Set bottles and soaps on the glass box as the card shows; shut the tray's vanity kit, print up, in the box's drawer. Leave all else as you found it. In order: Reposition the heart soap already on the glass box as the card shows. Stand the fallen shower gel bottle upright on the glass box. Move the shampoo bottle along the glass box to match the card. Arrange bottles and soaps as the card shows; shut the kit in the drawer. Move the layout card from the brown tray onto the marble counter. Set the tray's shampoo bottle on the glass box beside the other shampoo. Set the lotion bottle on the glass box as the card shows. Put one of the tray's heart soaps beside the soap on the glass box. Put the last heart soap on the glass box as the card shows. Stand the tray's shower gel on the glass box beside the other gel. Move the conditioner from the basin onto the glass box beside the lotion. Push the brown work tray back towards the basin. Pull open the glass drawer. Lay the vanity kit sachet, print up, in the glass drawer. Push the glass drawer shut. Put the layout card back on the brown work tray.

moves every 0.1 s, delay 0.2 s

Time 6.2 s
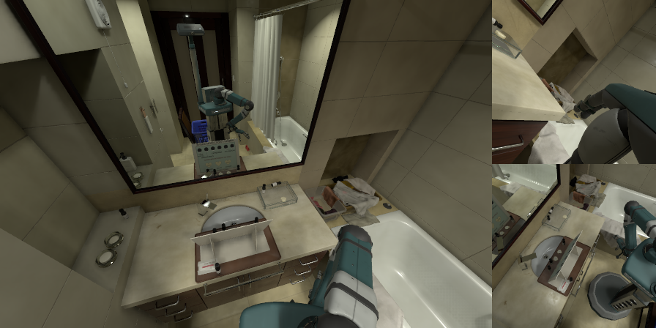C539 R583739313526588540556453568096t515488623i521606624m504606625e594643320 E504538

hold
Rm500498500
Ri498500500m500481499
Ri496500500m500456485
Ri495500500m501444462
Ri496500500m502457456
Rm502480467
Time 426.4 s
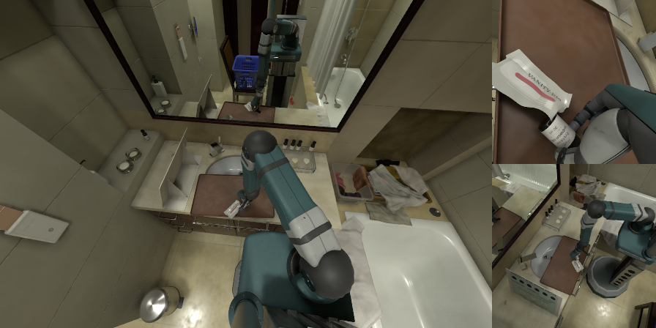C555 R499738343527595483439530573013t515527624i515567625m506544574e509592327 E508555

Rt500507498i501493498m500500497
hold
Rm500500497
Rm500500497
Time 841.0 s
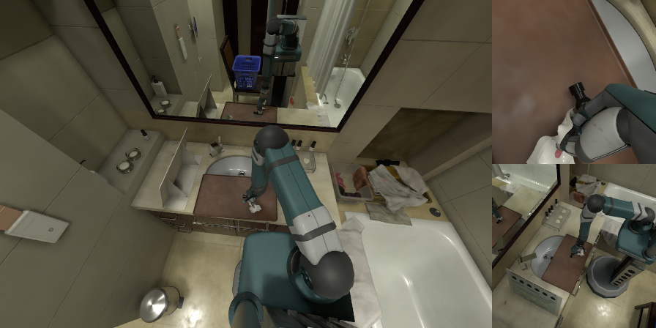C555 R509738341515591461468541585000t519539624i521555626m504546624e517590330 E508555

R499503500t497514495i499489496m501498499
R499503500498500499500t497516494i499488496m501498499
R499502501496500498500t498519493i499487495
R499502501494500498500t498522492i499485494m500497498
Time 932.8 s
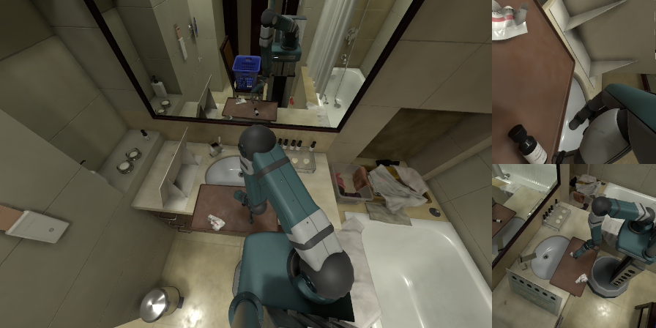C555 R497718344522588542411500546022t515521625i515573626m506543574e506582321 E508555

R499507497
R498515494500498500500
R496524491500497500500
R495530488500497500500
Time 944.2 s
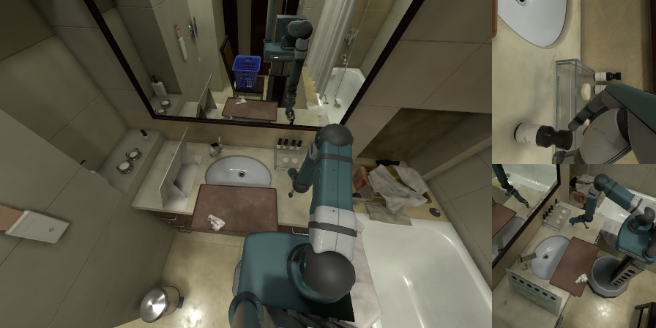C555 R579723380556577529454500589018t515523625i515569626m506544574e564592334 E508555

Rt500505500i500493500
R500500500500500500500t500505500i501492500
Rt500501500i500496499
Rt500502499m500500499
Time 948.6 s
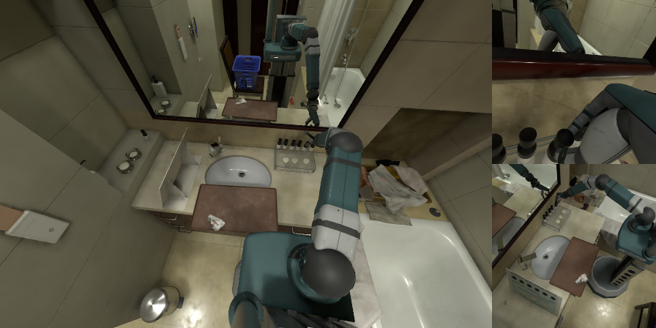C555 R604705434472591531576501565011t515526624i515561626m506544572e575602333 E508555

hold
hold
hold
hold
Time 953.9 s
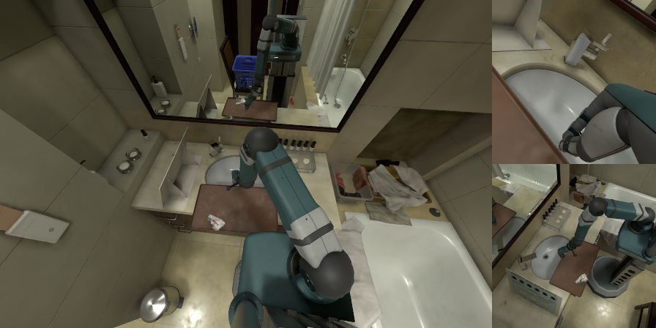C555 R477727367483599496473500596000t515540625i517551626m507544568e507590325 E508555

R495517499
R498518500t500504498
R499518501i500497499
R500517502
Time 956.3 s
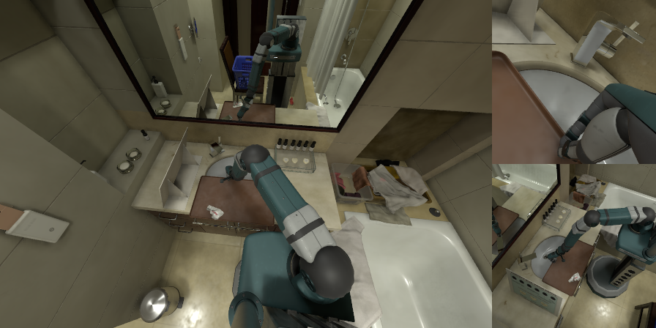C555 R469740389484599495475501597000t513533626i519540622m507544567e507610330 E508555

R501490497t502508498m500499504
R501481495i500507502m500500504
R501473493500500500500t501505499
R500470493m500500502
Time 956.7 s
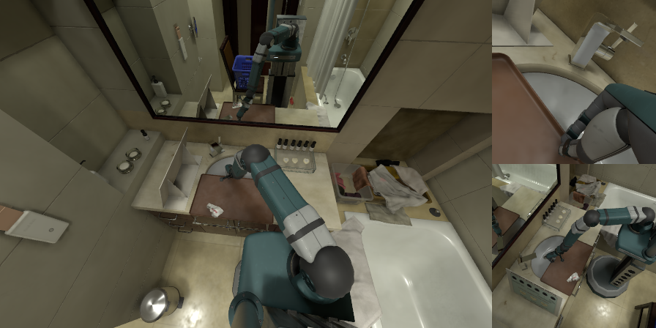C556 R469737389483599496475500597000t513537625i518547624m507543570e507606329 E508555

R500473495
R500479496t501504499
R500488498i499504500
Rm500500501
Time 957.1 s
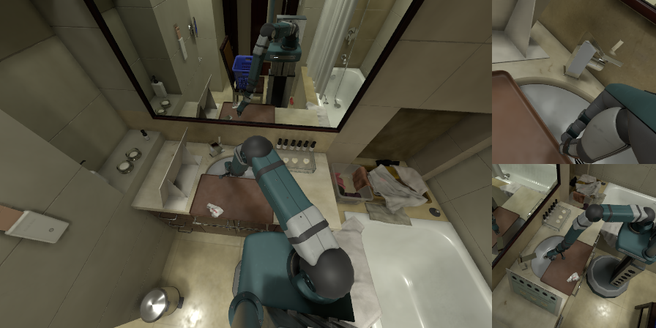C555 R469725387483598496475500597000t513537625i518548625m506543573e508595327 E508555

hold
R499501500500500500500t501503499
Ri500504500
hold
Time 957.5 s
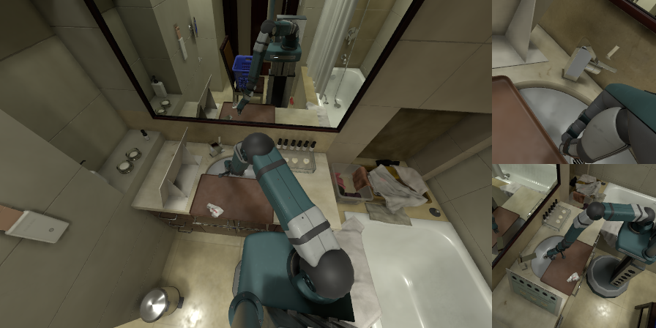C555 R469724387483598495475500597000t513537625i518548625m506543574e508594327 E508555

Rt501504499i500504500
Ri500504500
Ri500504500
Ri500504500
Ri500504500m500500499
Ri500504500
Ri500504500
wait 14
R493501500500500501500
R483503499500501503500
R472505499499502505500
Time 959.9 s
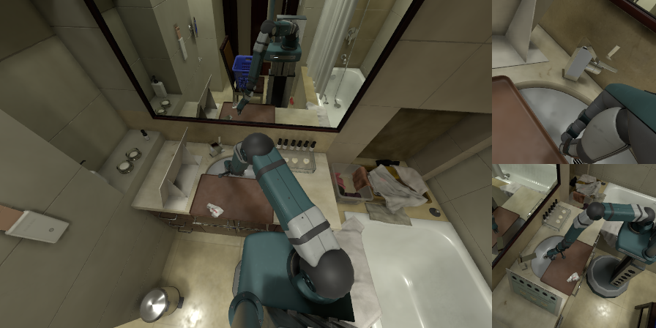C555 R468724387483598495474500597000t513537625i518548625m506543573e507594327 E508555

R465506499499503507500
R462507499499503508500
R461507499499503508500
R461507499498503508500
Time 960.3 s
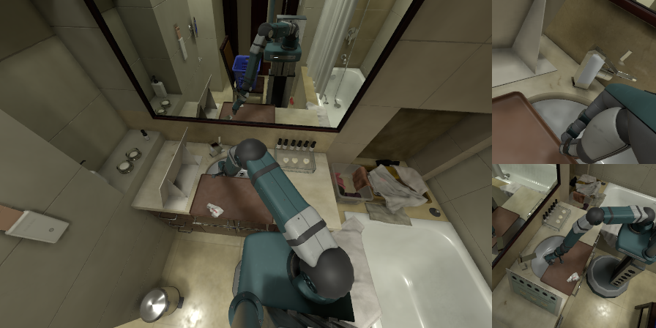C555 R454726387473596495478499598000t513537625i518548625m506543573e501600325 E508555

R461507498498503508500
R466508499499503507500i499503500
R473510500499502505500
R481513501499501503500
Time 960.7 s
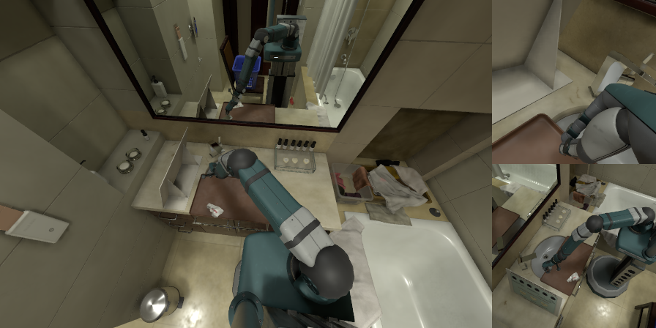C555 R436730386462592493483500598000t513537625i518548625m506543573e495609322 E508555

R488515501500500502500i500504500
R493516502i500504500
R495516503i500504500
R495514503i500504500
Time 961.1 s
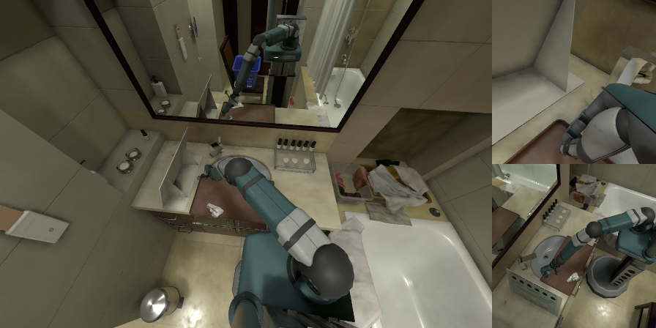C555 R432736387460592493483500598000t513537625i518548625m506543573e493618321 E508555

R495511504i500504500
R496506505i500504500
R496502507i500504500
R495501508t502506499i500502500
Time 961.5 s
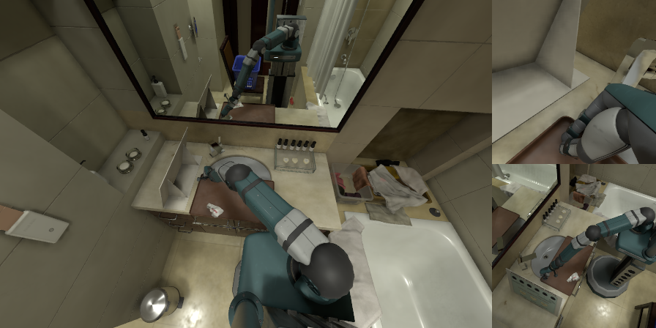C555 R429740389460591493483500598000t513537625i518548625m506543573e493626320 E508555

R495501508t501505499
R495501508t501506498i500501499
R495501508t501504499i499504501
R496501509t501504499i499504500
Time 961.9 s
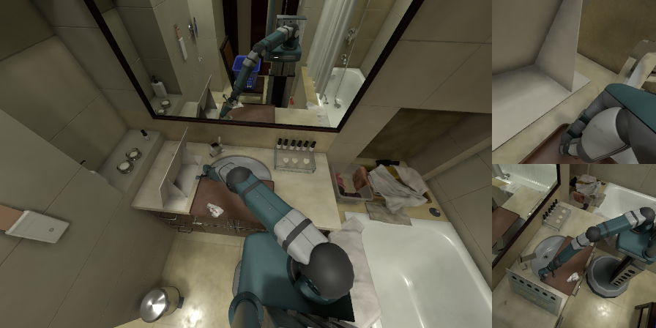C555 R427740392460591493483500598000t513537625i518548625m506543573e494629320 E508555

R496501509t501508498i500501499
R495501508t501506499i500502500m500500499
R495501508i500501500
Rt502507498i500503500
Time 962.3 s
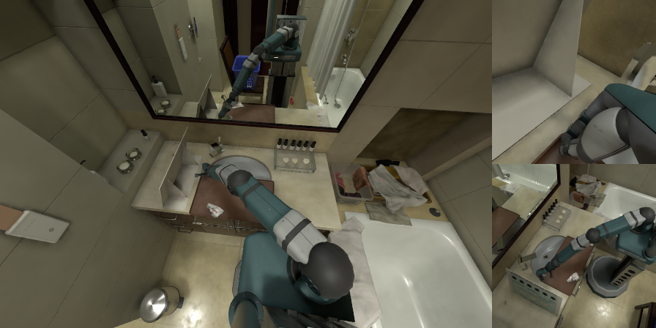C555 R425740395461592493483500598000t513536626i518546624m506543572e494634320 E508555

Rt502506499i499507502m500500501
R501500499i499507502
R505498495t502508498i499505501
R507494492t502506499i499505501m500500501
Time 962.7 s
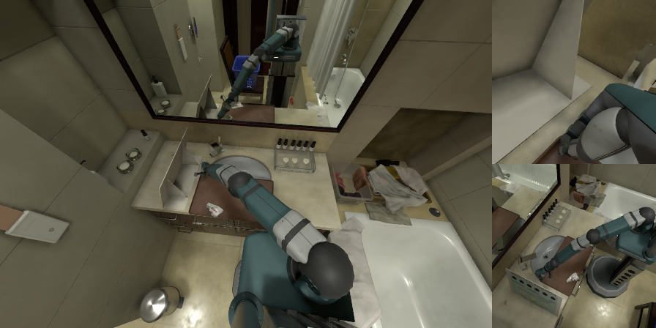C555 R425740395460592493483500598000t513537626i518548624m506543573e495635319 E508555

R508488491i499503501
R509482490i499502501m500500501
R510478489
R510476489499501500500t503515495i502489496m500500498
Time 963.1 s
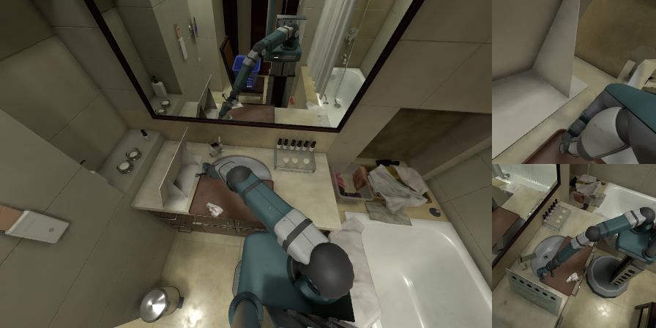C555 R428735392460591494483499599000t514539625i517551625m506543574e494624321 E508555

R510476489t502516494i502487495m500500497
R509480491t502512496i501490496m500500497
R506485492t502504499i500498499m500500497
R503492496i501498499m500500497
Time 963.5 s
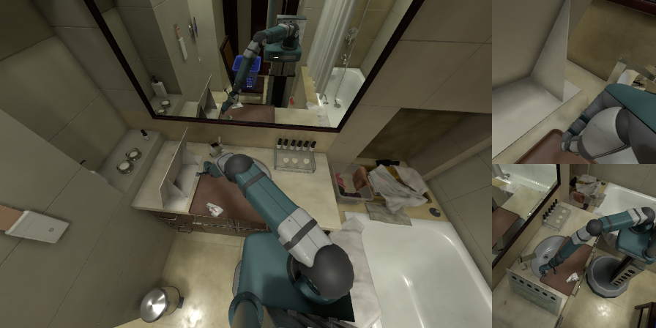C555 R433725387460591493484500599000t513541625i517550625m506543571e494609321 E508555

Rt502504498m500500497
hold
hold
R509500499501500500500t502504499
R519499499502501500500t502497500i500504501m500500502
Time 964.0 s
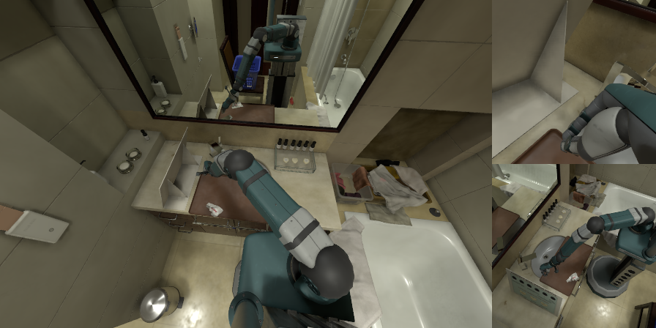C555 R433724387460591493484500599000t513541624i517551625m507543568e494606321 E508555

R532499501504501499500t501485501i498516502m500500504
R543500501505502499500t501478500i498525501m500500506
R551500500505503498500t500480500i498520500
R555500500505503498500t500488499
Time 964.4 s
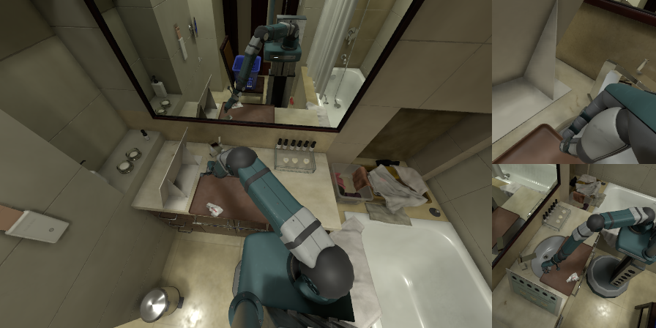C555 R443724387461592498485496599002t515534625i517560627m507543570e499602323 E508555

R556499501506504498500i500504499
R556500501506504497500t500499500i500501499
R556500501506504497500
R557500500505505497500
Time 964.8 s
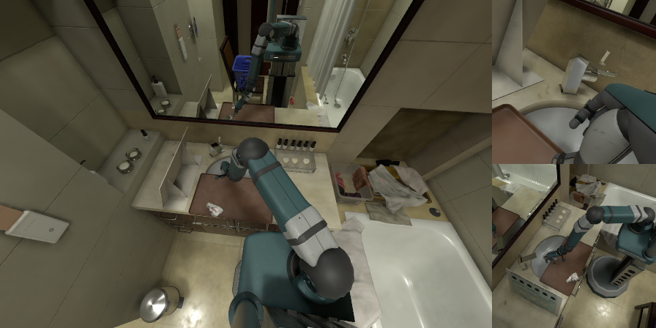C555 R466723387463593508490488599026t515518624i515575626m507543574e508597328 E508555

R556500501505506497500i500499500
R556500501505506496500t501501500
R557500501505506495500
R557500501506506495500
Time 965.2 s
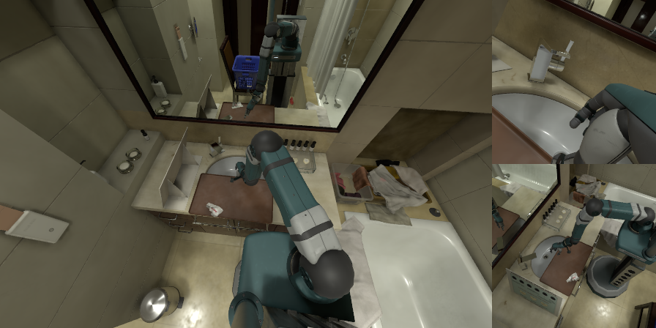C555 R490723388469593518497480598026t515518624i515575625m507543574e519595332 E508555

R557500501506507495500t500501500
R557500500505507495500
R556500501504508495500
R556500501504508495500
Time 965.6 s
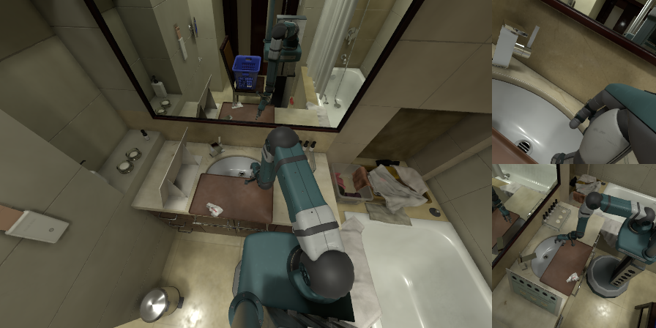C555 R514723388477593528505472596025t515519624i515575626m507543574e532595335 E508555

R557500501505508494500
R557500501505508494500
R557500501504508494500
R557500501503508494500
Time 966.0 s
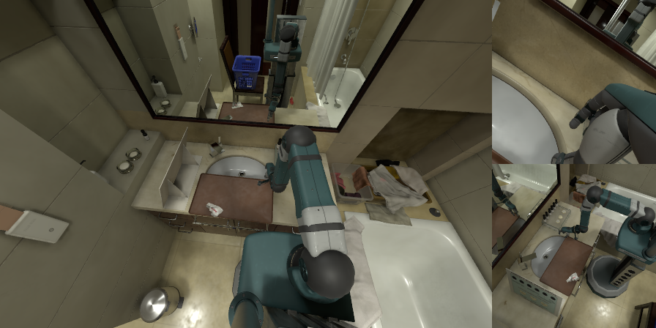C555 R537723389488592536513466593024t515519624i515575626m507543574e546597337 E508555

R557500501503508493500
R557499501503508493500
R554499501503508493500
R549500500503507494500
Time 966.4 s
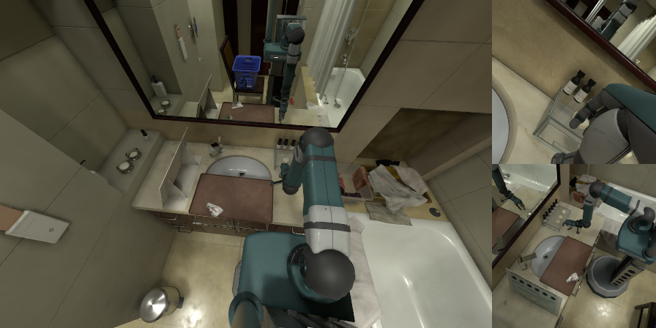C555 R561723390500591541520460589024t515519624i515575626m507543574e560599336 E508555

R538500500502505495500
R526500500501503496500
R514500500500502498500
hold
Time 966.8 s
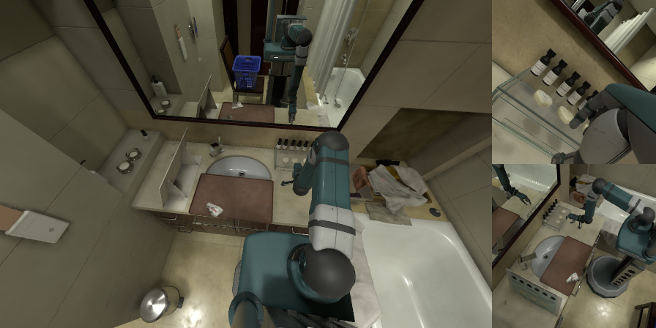C555 R579723390511589544524455586024t515519624i515575626m507543574e569601335 E508555

hold
hold
Rt504502500i500504500m500500501
Rt529516498i501523499m499499515
Rt549537485i504545491m497528545
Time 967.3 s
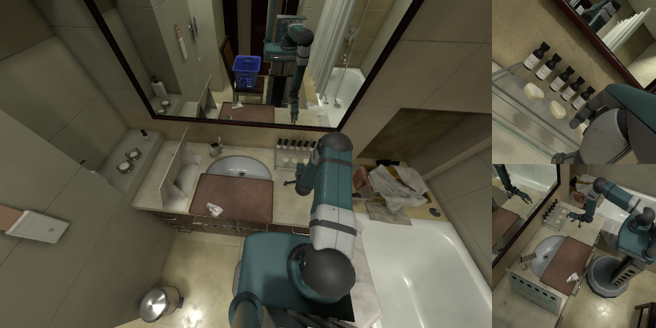C555 R581723390513589543525455586024t515519624i515575626m507543574e569601335 E508555

Rt549557468i508556478m497581545
Rt522565456i509544475m499603517
Rt495554460i508526480m501581489
Rt485532477i505512489m501537481
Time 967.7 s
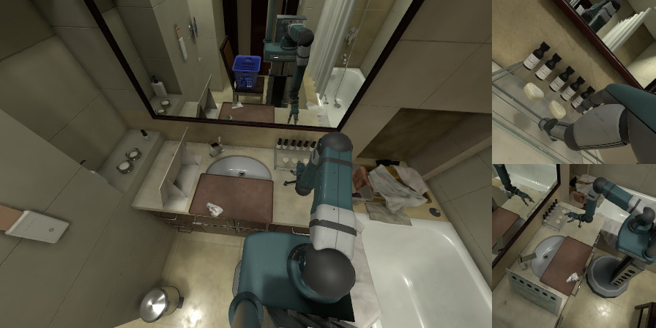C555 R582723390513589543525455586031t569560606i520625613m503589626e569601335 E508555

Rt494511491i501501500m500509493
Rt496495506i494478518m499482511
Rt493479513i490445530m499433515
Rt481465513i492420523m501403483
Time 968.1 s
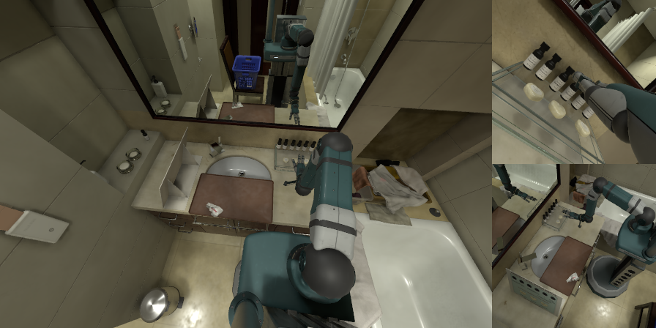C555 R581723390513589543525455586027t561602575i526641600m504647608e569601335 E508555

Rt470456502i496431509m503420456
Rt472461493i500458499m502460455
Rt480474494
Ri500495499m500498493
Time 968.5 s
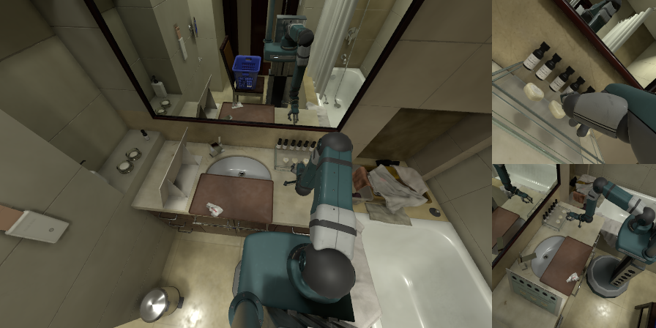C555 R581723390513589543525455586000t538565587i516561627m505547590e569601335 E508555

Rt497497498i500498500m500500495
R501503503501500500500t497497498i500497499
R501508508502500499500t498498499i500496499
R502514513503500499500i500497499
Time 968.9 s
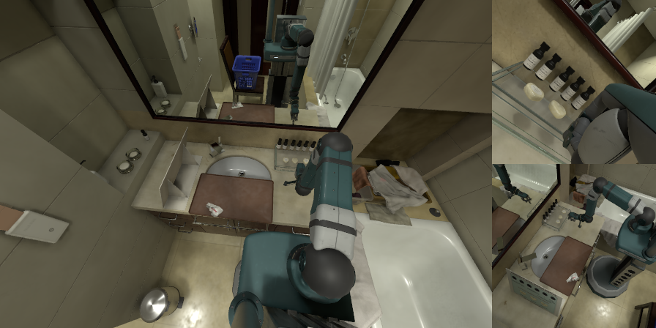C555 R582723390513589544525455586000t524546582i517552626m506544576e569601335 E508555

R502519517504499499500t499499500
R502522517504499499500
R501521512503500499500
R500518506
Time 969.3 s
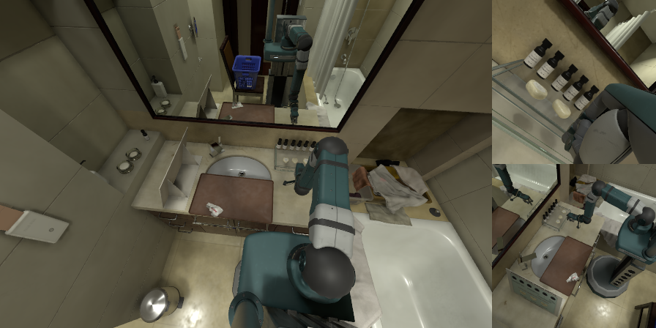C555 R582729396514587548523450584000t521544581i517548625m506544574e569612336 E508555

R500515502
R500512501500500500500
R500511501
R500514500
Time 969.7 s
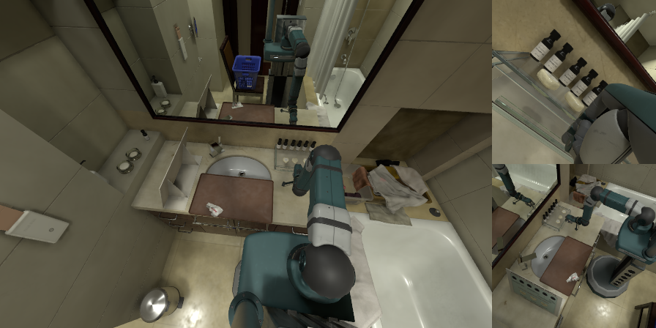C555 R583736399514586550523448582000t521544581i517547624m506544574e569619336 E508555

R500516499i500499500
R500517497i500499500
R500516495
R501515493
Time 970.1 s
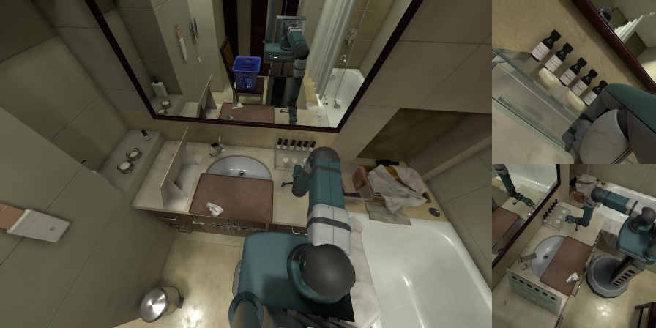C555 R583737399514585551523447582000t521544581i517550625m506544574e569620337 E508555

R501514492
R501514491i502490497
R501513490i502487496
R501512489497501501500i502483495
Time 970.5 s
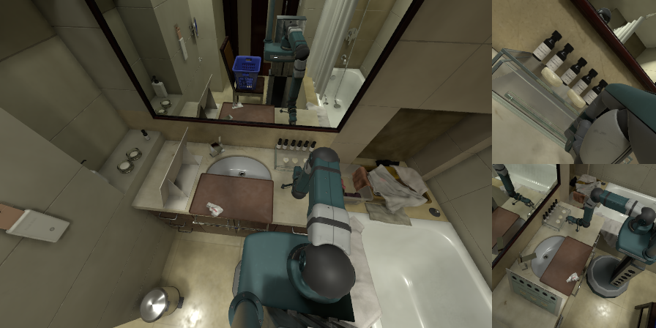C555 R582737396514584552523446581000t521544581i516559627m506544574e569621337 E508555

R501511488i502480494
R502511487i503478494
R502511487i504477493
R502511488i504477492
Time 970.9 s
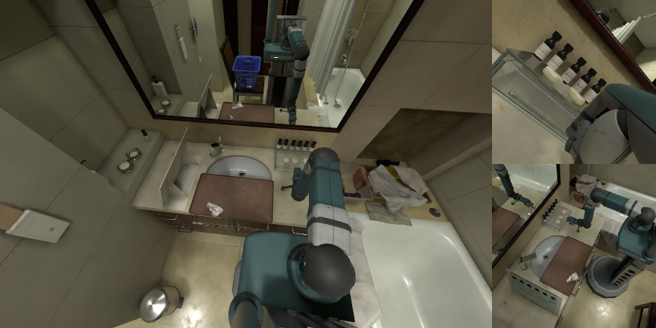C555 R582738393514584552523446581000t521544581i515561628m506544574e570620336 E508555

R501512488i504479492
R500511489i503479492
R501507490i504477491
R502501492
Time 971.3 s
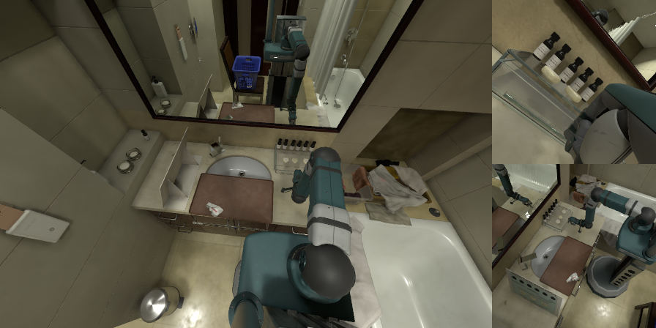C555 R581737390515584552524446581000t521544581i516556627m506544574e570620336 E508555

R501494494i503477491
R501487499495500501500i503482492
R502480507491500502500
R502479511488500503500i500501500
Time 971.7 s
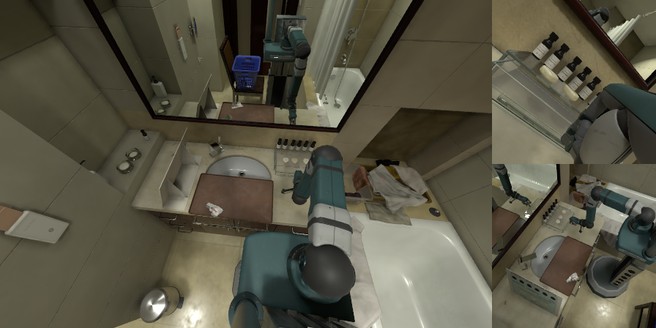C555 R581734387514586548524450583000t521542581i519539621m506544574e570614336 E508555

R501482511489500503500i499504502
R501488507492500502500i499506502
R501494503496500501500i499507503
Rt500501500i499506502
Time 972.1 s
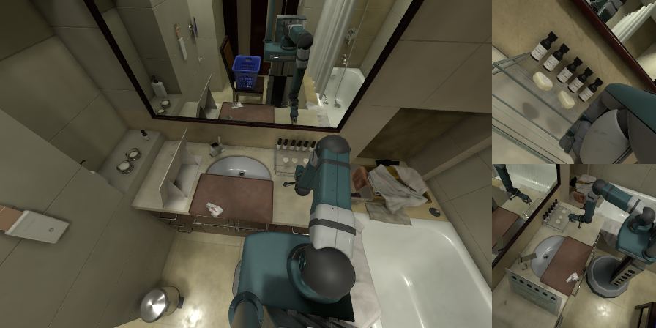C555 R582727391511592537526462589000t521543581i518541622m506544574e569601335 E508555

Ri499503501
Ri500501500
hold
Ri500502501
